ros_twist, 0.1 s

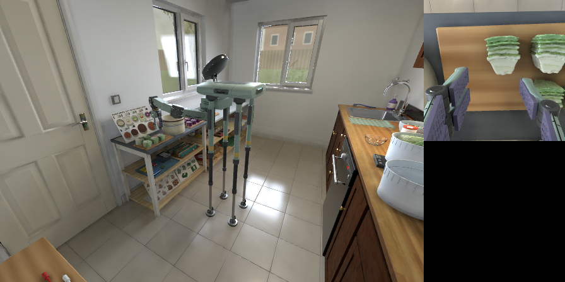R 613 247 921, -5 -1 -100, 0 100 -1, 59. Base. Camera -628 1330 1467, 47 -78 -41, -86 -52 -1

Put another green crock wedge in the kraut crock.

twist: {linear: {x: -0.023, y: 0.034, z: -0.030}, angular: {x: 0.03, y: 0.10, z: 0.15}}
gripper: {position: 0.059}
cmd_vel: {linear: {x: 0.000, y: 0.000}, angular: {z: 0.00}}
